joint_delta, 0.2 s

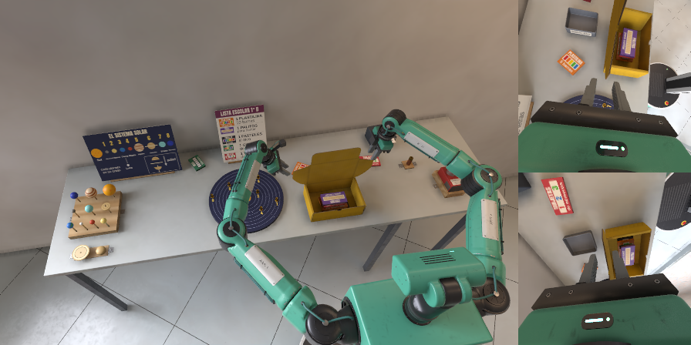R joints 100 28 -89 67 -77 91 -49, 733 -172 254, 1 17 -99, -100 2 -1, 30. L joints 94 37 -91 62 127 -78 -70, 745 212 219, -2 -61 -79, -100 3 0, 30. Torso joints 638. Base. Camera -96 427 1414, 58 -6 -81, -16 -99 -4

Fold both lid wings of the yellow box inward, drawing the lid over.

R492502498506496492502500 L494499500508497509505500 B500500500
